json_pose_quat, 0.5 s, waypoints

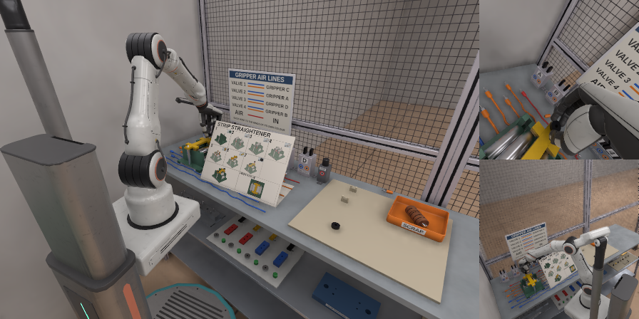R 683 158 151, -1 0 -100, 100 3 -1, 18, tips 21 45 176, 35 84 178, 8 84 178, -15 61 79, -31 59 72. Base. Camera -408 -561 640, 80 39 -45, 43 -90 -2
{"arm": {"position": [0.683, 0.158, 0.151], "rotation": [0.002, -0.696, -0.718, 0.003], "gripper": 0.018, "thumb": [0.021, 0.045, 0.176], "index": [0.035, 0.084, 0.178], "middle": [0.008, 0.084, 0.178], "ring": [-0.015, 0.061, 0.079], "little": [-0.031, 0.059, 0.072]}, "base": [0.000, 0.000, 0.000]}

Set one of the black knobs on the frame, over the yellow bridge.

{"arm": {"position": [0.683, 0.158, 0.144], "rotation": [0.002, -0.789, -0.615, 0.003], "gripper": 0.003, "thumb": [0.025, 0.068, 0.169], "index": [0.031, 0.068, 0.173], "middle": [0.008, 0.076, 0.174], "ring": [-0.015, 0.062, 0.079]}}
